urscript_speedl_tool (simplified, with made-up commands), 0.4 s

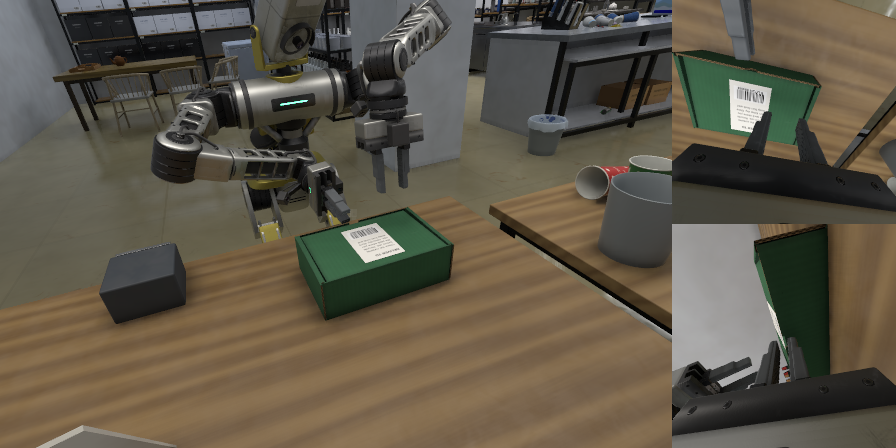R -13 365 652, 47 20 -86, -7 98 19, 13. L 83 287 616, 4 99 -13, 94 0 34, 35. Base. Camera 448, -4 51 86, 100 8 0

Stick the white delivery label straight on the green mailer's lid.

right: speedl(in_tool([0.120, -0.138, -0.064, 0.00, 0.00, 0.00]), a=5)
right: rq_move(225)
left: speedl(in_tool([0.004, 0.185, -0.071, 0.00, 0.00, 0.00]), a=5)
left: rq_move(174)
set_base([0.000, 0.000, 0.000])
